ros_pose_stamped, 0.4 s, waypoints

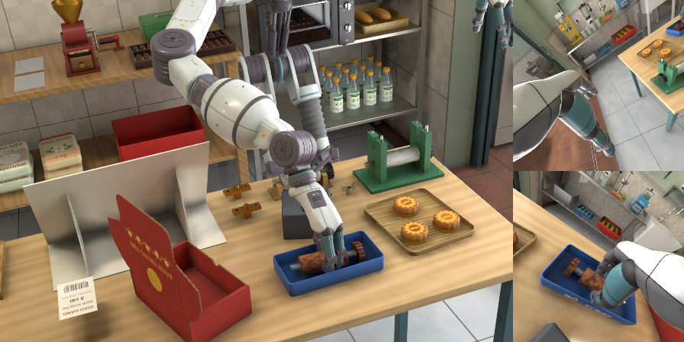R 960 -275 39, 0 0 -100, 100 1 0, 38, tips 22 32 152, 30 92 154, 6 90 154. L 545 423 299, 0 0 -100, -100 0 0, 119, tips 21 14 152, 30 -130 154, 6 -130 154. Base. Camera 2026 -712 959, -83 23 -51, 31 95 -9
right_pose: {position: {x: 0.9598, y: -0.2751, z: 0.0393}, orientation: {x: 0.705, y: 0.709, z: 0.001, w: 0.002}}
right_gripper: {position: 0.0384}
right_thumb: {thumb_x: 0.0219, thumb_y: 0.0321, thumb_z: 0.1522}
right_index: {index_x: 0.0297, index_y: 0.0915, index_z: 0.1544}
right_middle: {middle_x: 0.0061, middle_y: 0.0903, middle_z: 0.1536}
left_pose: {position: {x: 0.5453, y: 0.4226, z: 0.2989}, orientation: {x: 0.707, y: -0.707, z: 0.000, w: 0.001}}
left_gripper: {position: 0.1190}
left_thumb: {thumb_x: 0.0214, thumb_y: 0.0135, thumb_z: 0.1519}
left_index: {index_x: 0.0299, index_y: -0.1296, index_z: 0.1536}
left_middle: {middle_x: 0.0058, middle_y: -0.1301, middle_z: 0.1545}
base: {forward: 0.0000, left: 0.0000, turn_left: 0.000}

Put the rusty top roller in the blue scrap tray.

right_pose: {position: {x: 0.9594, y: -0.2759, z: 0.0489}, orientation: {x: 0.705, y: 0.710, z: 0.000, w: 0.001}}
right_gripper: {position: 0.0400}
right_thumb: {thumb_x: 0.0219, thumb_y: 0.0311, thumb_z: 0.1522}
right_index: {index_x: 0.0297, index_y: 0.0917, index_z: 0.1534}
right_middle: {middle_x: 0.0061, middle_y: 0.0913, middle_z: 0.1537}
left_pose: {position: {x: 0.5456, y: 0.4225, z: 0.2996}, orientation: {x: 0.707, y: -0.707, z: 0.000, w: 0.000}}
